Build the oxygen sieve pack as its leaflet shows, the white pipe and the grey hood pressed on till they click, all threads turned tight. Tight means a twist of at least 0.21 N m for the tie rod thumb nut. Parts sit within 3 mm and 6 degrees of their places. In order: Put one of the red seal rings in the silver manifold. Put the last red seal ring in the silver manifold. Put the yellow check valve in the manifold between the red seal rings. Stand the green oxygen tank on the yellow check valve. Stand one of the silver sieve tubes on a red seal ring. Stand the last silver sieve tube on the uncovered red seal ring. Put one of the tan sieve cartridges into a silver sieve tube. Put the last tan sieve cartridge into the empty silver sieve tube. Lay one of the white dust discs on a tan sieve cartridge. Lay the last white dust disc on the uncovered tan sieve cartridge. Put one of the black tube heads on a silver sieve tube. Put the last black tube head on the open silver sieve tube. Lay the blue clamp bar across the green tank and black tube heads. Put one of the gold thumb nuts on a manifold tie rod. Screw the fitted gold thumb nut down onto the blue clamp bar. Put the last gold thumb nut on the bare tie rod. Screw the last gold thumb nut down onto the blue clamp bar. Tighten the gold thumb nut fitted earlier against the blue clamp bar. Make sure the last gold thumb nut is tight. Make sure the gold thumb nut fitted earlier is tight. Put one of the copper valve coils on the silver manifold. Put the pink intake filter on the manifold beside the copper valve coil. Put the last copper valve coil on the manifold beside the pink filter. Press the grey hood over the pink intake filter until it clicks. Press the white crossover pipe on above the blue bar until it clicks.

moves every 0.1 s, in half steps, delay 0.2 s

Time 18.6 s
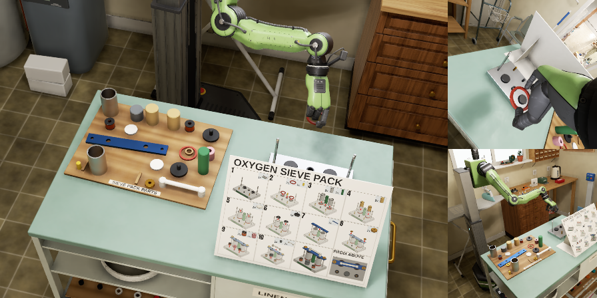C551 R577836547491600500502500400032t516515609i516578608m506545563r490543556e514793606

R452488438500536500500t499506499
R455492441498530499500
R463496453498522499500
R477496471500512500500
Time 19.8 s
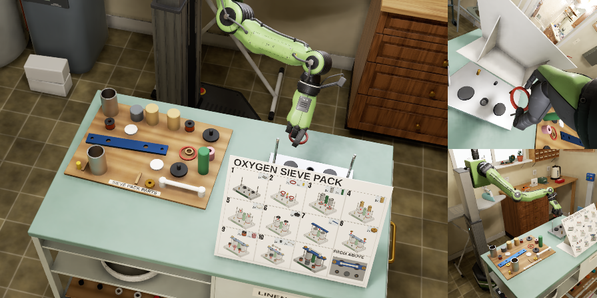C551 R564834529492600503469500405032t515515609i516578608m506545563r490543556e518785599

R499542502e500540500
R500548500500500500500e499542502
R502548501e502544501
R502546501e500546500
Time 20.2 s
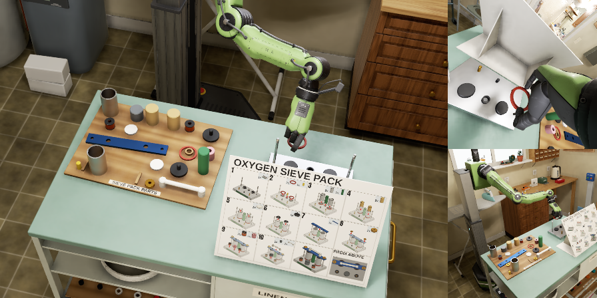C551 R564842529492600503469500405032t515515609i516578608m506545563r490543556e518792599

R502546501e500546500
R500546500e500546500
R500544500e500546500
R500544500e500546500
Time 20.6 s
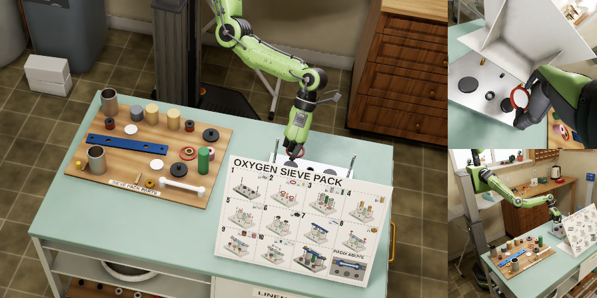C551 R564852529492600503469500405032t515515609i516578608m506545563r490543556e518802599

R500546500e500546500
R502542501e500544500
R502530501e499540497
R500514500e499522497
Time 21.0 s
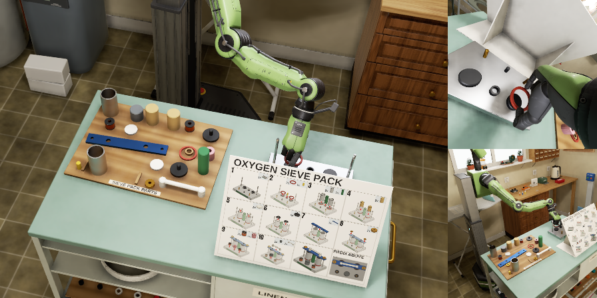C551 R564862529492600503469500405032t515515609i516578608m506545563r490543556e518812599

hold
hold
hold
hold
